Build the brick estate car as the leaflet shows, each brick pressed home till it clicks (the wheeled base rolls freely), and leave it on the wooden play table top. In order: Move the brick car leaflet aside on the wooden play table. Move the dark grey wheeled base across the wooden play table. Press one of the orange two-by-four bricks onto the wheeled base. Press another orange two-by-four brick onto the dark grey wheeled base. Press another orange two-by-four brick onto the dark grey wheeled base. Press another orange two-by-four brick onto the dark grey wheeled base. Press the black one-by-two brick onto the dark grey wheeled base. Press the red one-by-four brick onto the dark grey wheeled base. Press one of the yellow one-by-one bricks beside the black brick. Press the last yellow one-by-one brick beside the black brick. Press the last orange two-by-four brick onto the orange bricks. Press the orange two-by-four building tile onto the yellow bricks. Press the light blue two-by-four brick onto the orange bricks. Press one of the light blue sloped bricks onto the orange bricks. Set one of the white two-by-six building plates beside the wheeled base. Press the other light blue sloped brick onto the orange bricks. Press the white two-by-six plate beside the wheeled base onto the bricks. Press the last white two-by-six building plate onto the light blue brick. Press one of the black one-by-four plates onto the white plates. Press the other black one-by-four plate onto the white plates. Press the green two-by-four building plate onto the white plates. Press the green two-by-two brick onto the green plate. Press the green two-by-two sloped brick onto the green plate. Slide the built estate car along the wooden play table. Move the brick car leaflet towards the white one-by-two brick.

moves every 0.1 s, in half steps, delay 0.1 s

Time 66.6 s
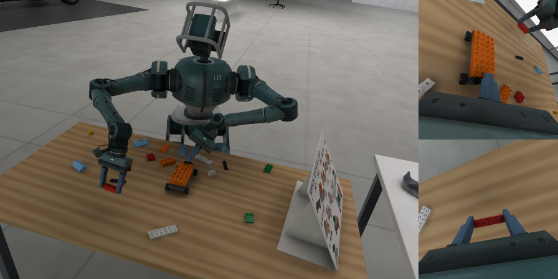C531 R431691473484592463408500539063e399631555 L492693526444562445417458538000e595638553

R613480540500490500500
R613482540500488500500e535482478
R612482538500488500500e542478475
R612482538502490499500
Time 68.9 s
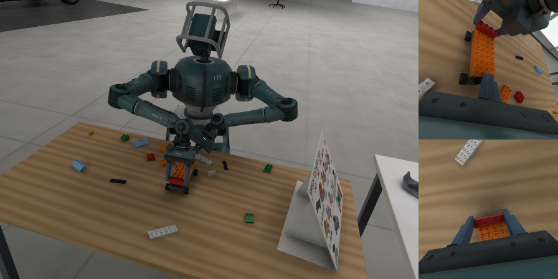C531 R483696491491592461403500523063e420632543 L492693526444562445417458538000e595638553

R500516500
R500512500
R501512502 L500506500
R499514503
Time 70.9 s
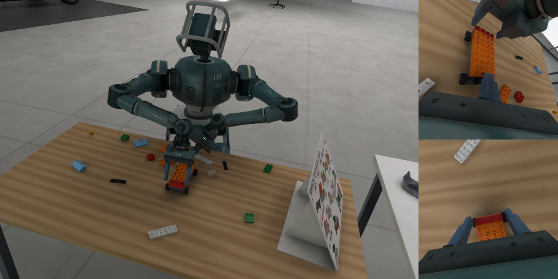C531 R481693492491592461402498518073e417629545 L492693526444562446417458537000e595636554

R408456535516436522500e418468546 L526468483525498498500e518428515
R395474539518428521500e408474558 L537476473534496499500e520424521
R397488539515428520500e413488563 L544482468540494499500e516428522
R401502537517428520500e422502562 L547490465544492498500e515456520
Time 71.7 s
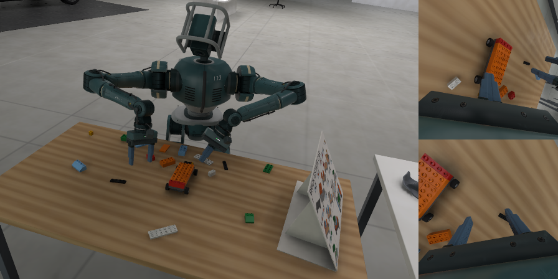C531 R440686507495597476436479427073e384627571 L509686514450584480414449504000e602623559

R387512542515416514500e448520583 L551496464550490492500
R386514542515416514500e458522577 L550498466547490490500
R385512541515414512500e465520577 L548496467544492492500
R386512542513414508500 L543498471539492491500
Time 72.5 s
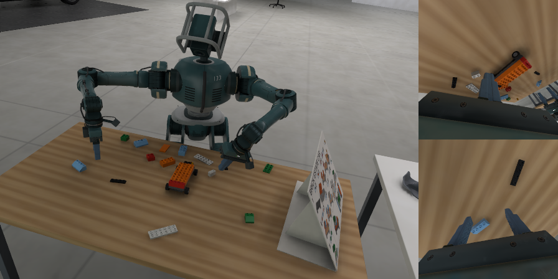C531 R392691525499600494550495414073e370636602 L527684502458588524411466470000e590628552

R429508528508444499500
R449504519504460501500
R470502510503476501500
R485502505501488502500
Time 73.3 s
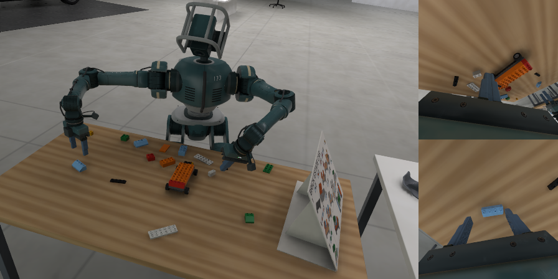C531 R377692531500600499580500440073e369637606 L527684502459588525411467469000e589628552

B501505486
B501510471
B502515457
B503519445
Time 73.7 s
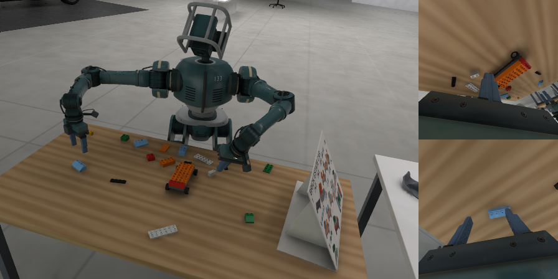C531 R373692540500600499575500434073e372637616 L521684500461588528409467475000e587628545

B504523436
B504525429
B505525426
B505525426
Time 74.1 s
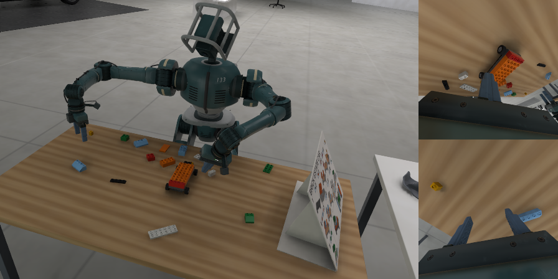C531 R368692567500600499560500420073e381637641 L504684498467588535406467494000e578628528

R499500498 B504524430
B503522438
B503518448
B503513461
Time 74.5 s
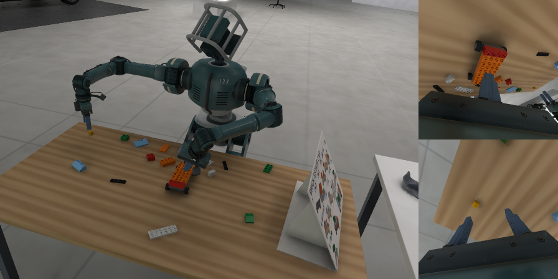C531 R367692592500600499544500410073e395637663 L489684498474588541406467512000e566628515

B502508475
B500504489
hold
hold
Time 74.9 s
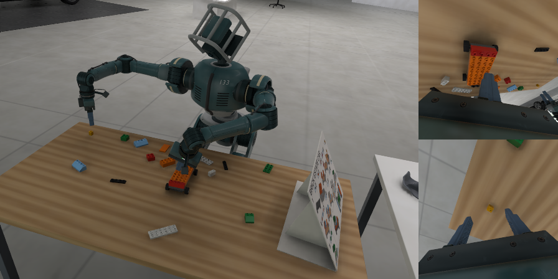C531 R368692598499600499540500408073e399637667 L485684499476588542407467517000e563628512

hold
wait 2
R500500500500500500460
R500500500500500500460
R500500500500500500460
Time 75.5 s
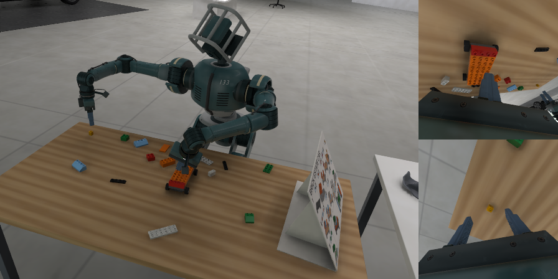C531 R368692598500600499540500408067e398637667 L485684499476588542407467516000e563628512

R500500500500500500460
R500500500500500500463
hold
hold
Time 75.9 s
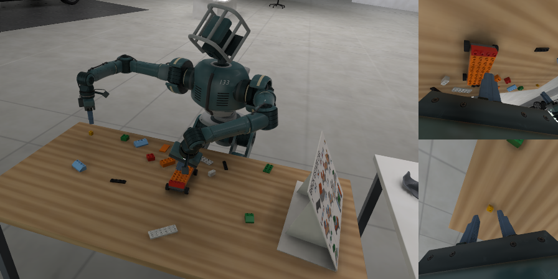C531 R368692598500600500540500408031e398637667 L485684499476588542407467516000e563628512

hold
hold
hold
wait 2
R500512497
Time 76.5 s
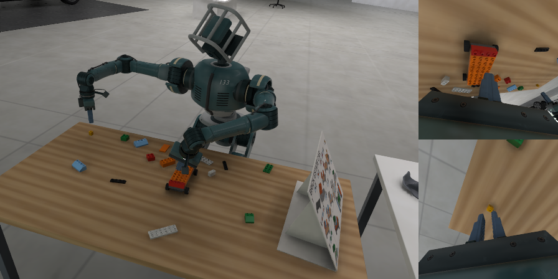C531 R368692598500600500540500408016e398637667 L485684499476588542407467516000e563628512

R498524496500498500500
R500540494
R500548494501498501500
R498546496
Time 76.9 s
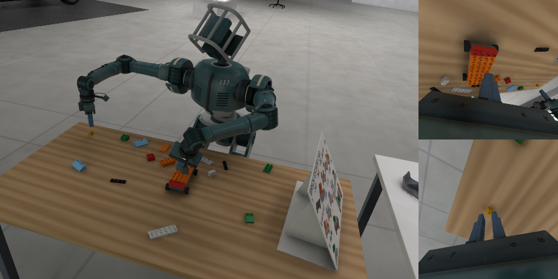C531 R368700597499600500541500409016e398638666 L485684499476588542407467516000e563628512

R499536499
R500522500
R500512500500498500484
hold
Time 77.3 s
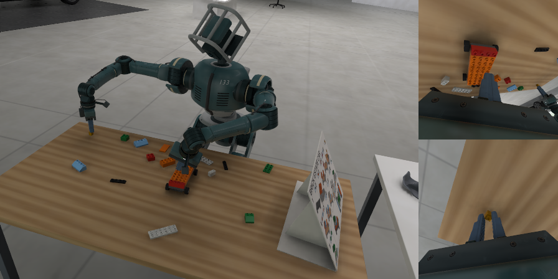C531 R368705597499600500542501409010e397638665 L485684499476588542407467516000e563628512

hold
hold
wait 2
R501488499 L500508500
R504474498 L499520499
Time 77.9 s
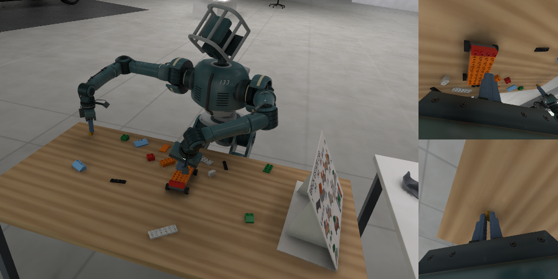C531 R368704597499600500542501409008e397638665 L485685499476588542407467516000e563629512

R519458491 L499536499
R537450480 L500546497
R568452464501498499500 L500540497
R594462450 L500528500
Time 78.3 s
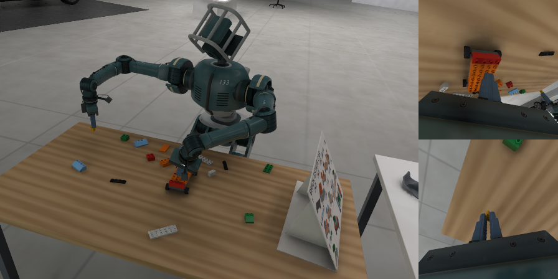C531 R376695592499600500542501409008e397637665 L485693499476588542407467516000e562633512

R608474444500496500500 L500514500
R612482442
R614486439501496499500e486480441
R614490439e486470428
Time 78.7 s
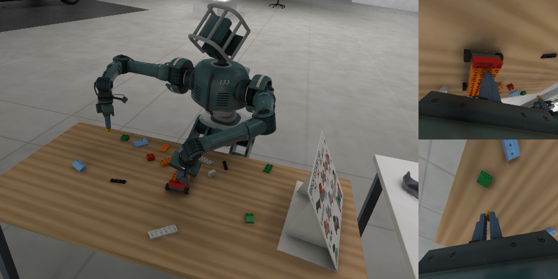C531 R399690580499600500544501410008e395634655 L484694499476588542407467516000e562633512

R612488439500498500500
R612488439499496499500
R613488438
R613488440
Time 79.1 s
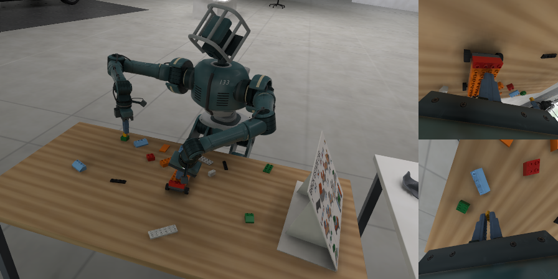C531 R424688567500600500546500411008e393628636 L484694499476588542407467516000e562634512

R614488439500498500500e517470389
R613488438500496500500e528468385
R612488439500496500500
R613488440499496499500
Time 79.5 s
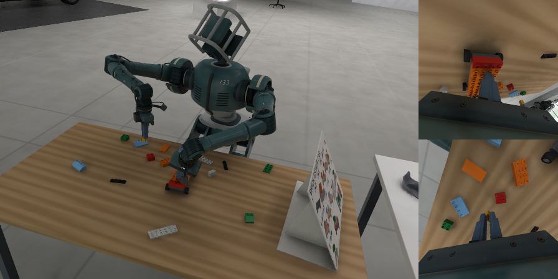C531 R448685554499600500548501412008e399622611 L484694499476588542407467516000e562634512

R614488439
R614486439500498497500e570482396
R613486440500496497500e579480404
R612488439
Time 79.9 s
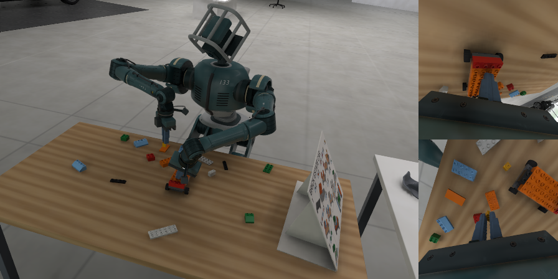C531 R472682541500600500550500413008e414619588 L484694499476588542407467516000e562634512

R612494439500496500500
R609504442
R587520455499498499500
R557534470e553514465
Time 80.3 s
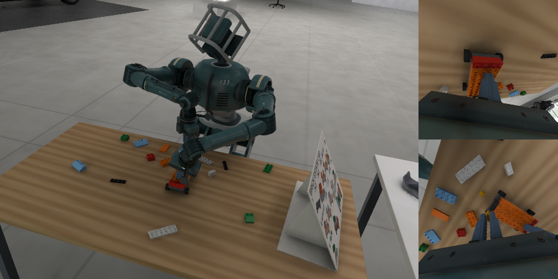C531 R495683530500600500552501414008e433620572 L484694499476588542407467516000e562634512

R526536483 L501504501500500497500
R508530494
R499518499
R497508500
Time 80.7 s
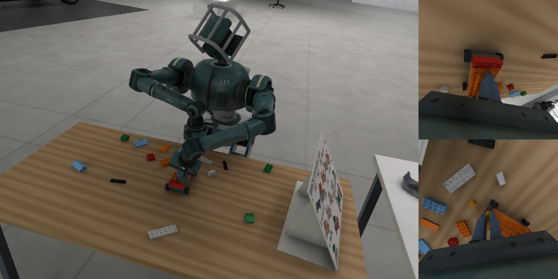C531 R498689528500600500552500415008e436623570 L484694499477588542407467516000e562633512

hold
hold
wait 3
R503508497500500503500
R505516494
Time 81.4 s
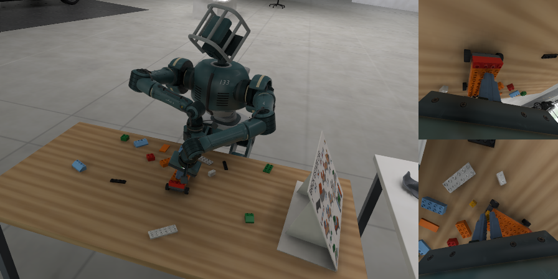C531 R498690528500600500552500415008e436623570 L484694499477588542407467516000e562633512

R504520496
R501520499
R500518500
R500518500
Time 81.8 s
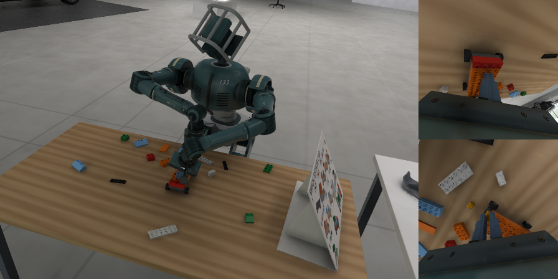C531 R498694527499600500552500415008e437625569 L484694499477588542407467516000e562633512

R500516497
R499512499
R500510500 L501506501
R500510500 L503508500
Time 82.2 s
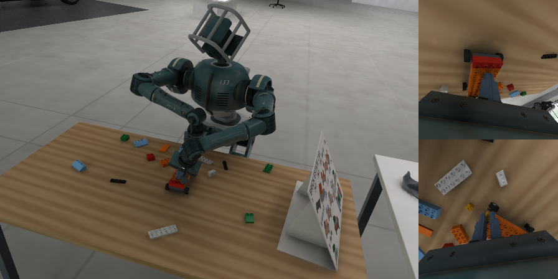C531 R498697527499600500552500415008e437627569 L484694499476588542407467516000e562633512

R500512500
R500510500501498501500
R499510501
hold
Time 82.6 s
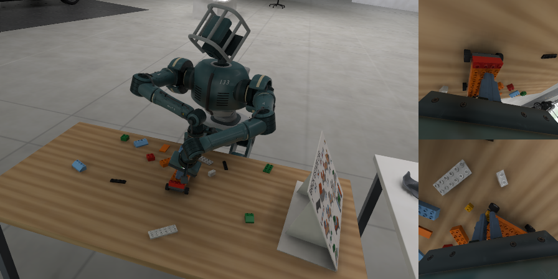C531 R498697527498600500553500415008e438627568 L484694499476588542407467516000e562633512

hold
hold
R499506499
R499502499500500500510
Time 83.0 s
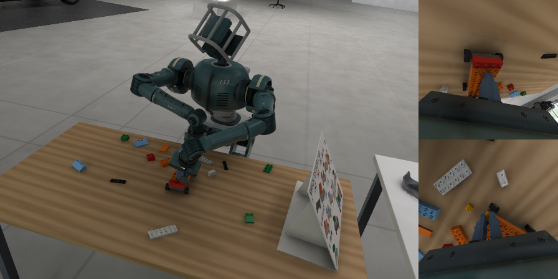C531 R498697527498600500553501415008e438627568 L484694499476588542407467516000e562634512

R499500499500500500509
hold
R501500499
R501498499
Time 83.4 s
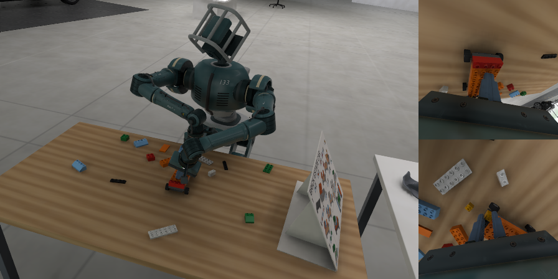C531 R498697527498600500553501415017e438627568 L484694498476588542407467516000e562634512

R501488499 L501500501
R499476501500496500500 L503490500
R498470509500478500500 L503476500504500501500
R497468516500456500500e489480509 L501464499510500507500
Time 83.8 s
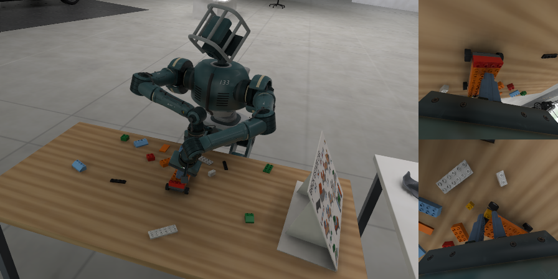C531 R498693528498600500558501419017e437625569 L485692499476587543407467516000e562633512

R494476522501436499500e485484511 L503468497516500509500
R490484526501424499500e478494512 L504478496518500510500
R490492529501416499500e475502513 L503490497516500509500
R492496530501414499500e479502511 L501496499515500508500
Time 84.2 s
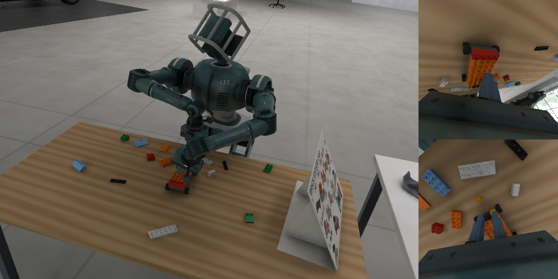C531 R497689533499600500591501459017e433623571 L485687498470580552410459512000e563634511

R492500530500414500500
R490502529500416500500 L500500500506500503500
R491508525501428499500
R495516517501446499500
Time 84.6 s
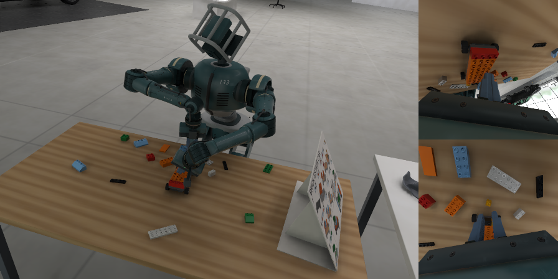C531 R495690539500600500598500517017e429625574 L485687498469576556411456509000e562636511

R499522510500470500500
R499524504
R500518500
hold
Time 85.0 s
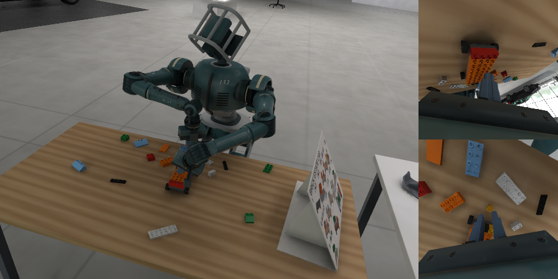C531 R495694540500600500595500530017e428628574 L485687498469576556411456509000e562636511

R500504500
hold
hold
hold
R501516501e501504499
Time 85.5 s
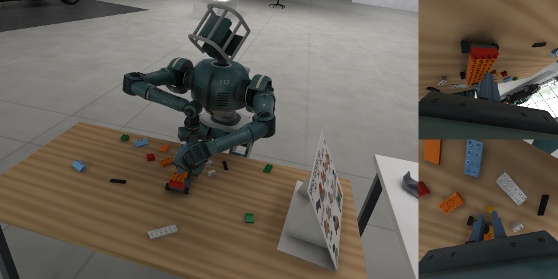C531 R495694540500600500595500530017e428629574 L485687498469576556411456509000e562636511

R504534504e503508497
R504546504
R501546501
R501536499499500499500
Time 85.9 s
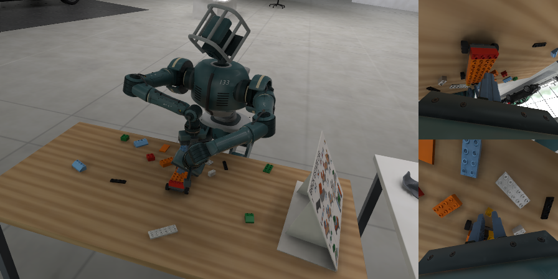C531 R495702541500600500595500530017e429632573 L485687498469576556411456509000e562636511

R500520500499500499483
R500508500
hold
hold
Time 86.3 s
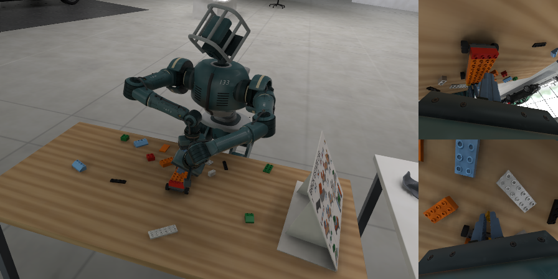C531 R495705541500600499595500530009e429633573 L485687498469576556411456509000e562636511

hold
hold
R500492500 L499506499
R500478500 L499514499
R496458496500496500500 L500526500
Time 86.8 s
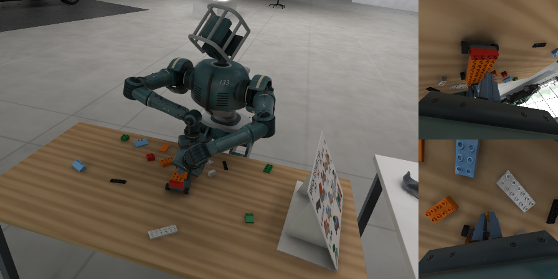C531 R495703541500600499595500530008e428633573 L485688498469576556411456509000e562637512

R490440491500492500500 L500532500
R473428473500482500500 L500530500
R458430457501470501500 L500520500
R455454454501470501500e492480509
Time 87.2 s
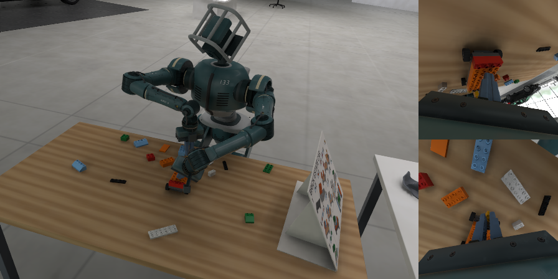C531 R490690535500600500591500542008e426627575 L485694498469576556411456509000e561640512

R463482464500476500500e495488506 L500504500
R478506480500486500500e494504503
R493518493e497510500
R501516499
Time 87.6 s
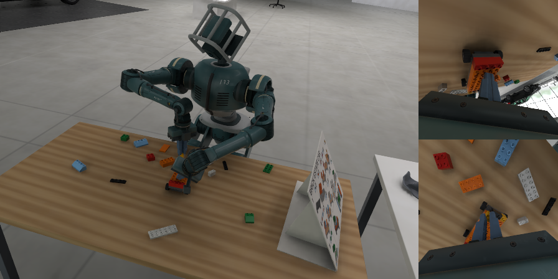C531 R485689530500600500585500553008e425626576 L485694498468576556411456510000e561640512

R501508499
hold
hold
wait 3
R500508503499500499500
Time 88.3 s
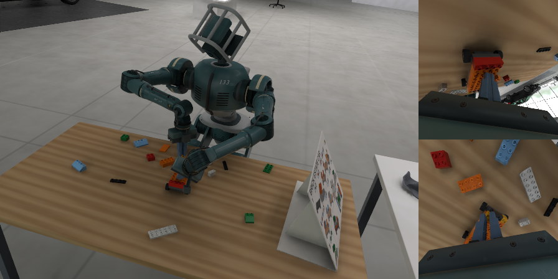C531 R485690530500600500585500552008e425627576 L485694498468576556411456509000e561640512

R500516503497500497500
R500520503
R501520501
R501518499
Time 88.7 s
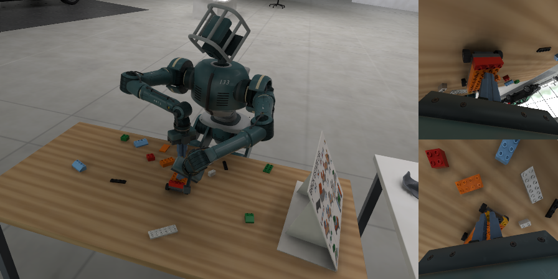C531 R485694531501600499585500553008e424629576 L485694498468576556411456509000e561640512

R500518497
R500514497
R501512499
R501510499 L500506500
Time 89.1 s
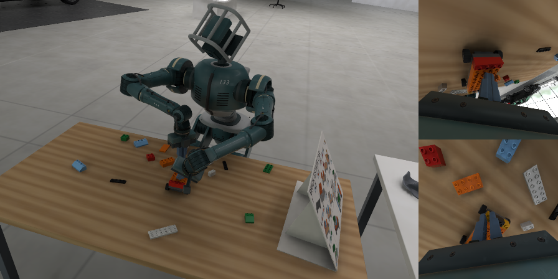C531 R485696530501600499585500553008e425631576 L485694498468576556411456509000e561640512

R500512500 L501508499
R500512500
R499512501
hold
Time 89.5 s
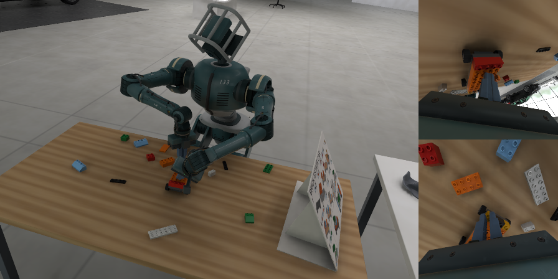C531 R485697530501600498585500553008e425631576 L485694497468576556411456509000e561640512

hold
R500506500
R500502500500500500510
R500500500500500500509
L501508501
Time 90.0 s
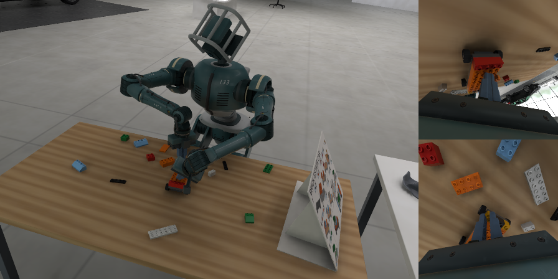C531 R485697530501600498585500553018e424631576 L485694497468576556411456509000e561640512

hold
R499498499
R500488500
R497478503500504500500 L501506499
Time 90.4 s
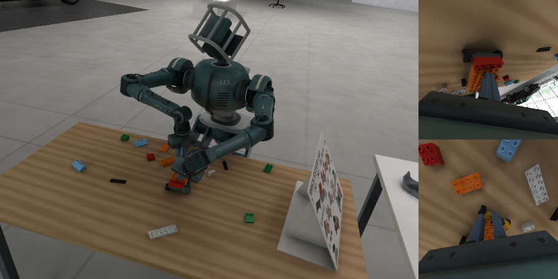C531 R485696530501600498585500553017e424631576 L485694498468576556411456509000e561640512

R484472515500520500500 L500498500
R466470531500538500540e468476530 L500484503498500496500
R450476549501558499540e453474546 L497464516495494490500
R441484562503572500540 L489452533491486483540
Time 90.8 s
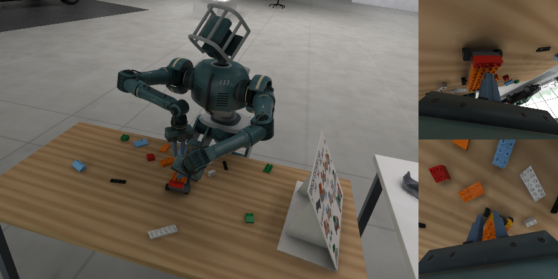C531 R479691537501600498596500529031e418626582 L485690499470578555409459509000e562637511

R434494567503580500540 L480462555487474472540
R433498569503582500539 L474478574481466464540
R433500569503582500500 L472496582478460461540
R433500569501582501500e450494585 L472504585477458463540e463424520
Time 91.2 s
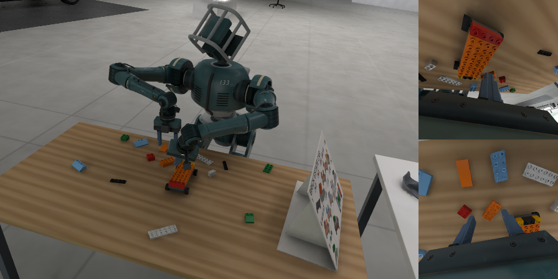C531 R465690551501600499595499470067e405626598 L480685513479590538402481491000e563624513

R433500569501582501500e454496590 L469510585476456467540
R433500569500580500500e460504596 L469514585474454469540
R433502569503580500500e464504602 L470520584472452472540
R433500569503582500500 L473524581472454475540
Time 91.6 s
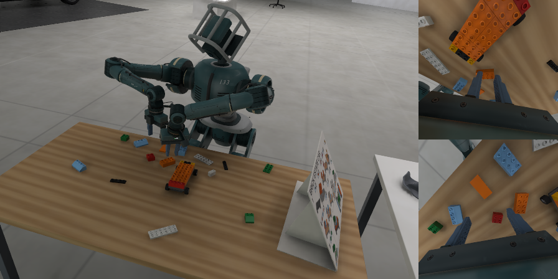C531 R450690566501600499562499422079e396626618 L473688531492599514408498461035e548608521

R434498567503582500500 L478530566476462481540
R434500567501580501500 L484536548482472490535
R437502564501576501500 L491536525491484495500
R444500560501570501500 L498528509
